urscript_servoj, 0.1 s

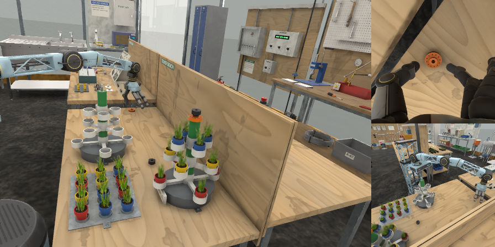R joints -7 81 -5 23 5 77 80, 1012 106 816, 0 0 -100, 26 -97 0, 66, tips 0 -46 176, 30 124 157, 0 44 178, -30 124 157. Torso joints 475. Camera -15 -1368 1408, 69 62 -37, 69 -72 10
servoj([-0.1269, 1.4050, -0.0889, 0.3945, 0.0939, 1.3445, 1.3993])
rq_move(145)
set_thumb([0.000, -0.046, 0.176])
set_index([0.030, 0.124, 0.157])
set_middle([0.000, 0.044, 0.178])
set_ring([-0.030, 0.124, 0.157])
set_torso([0.475])

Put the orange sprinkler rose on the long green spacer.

servoj([-0.1248, 1.4259, -0.0886, 0.3691, 0.0941, 1.3489, 1.3991])
rq_move(144)
set_thumb([0.000, -0.045, 0.176])
set_middle([0.000, 0.043, 0.178])
set_ring([-0.030, 0.125, 0.157])
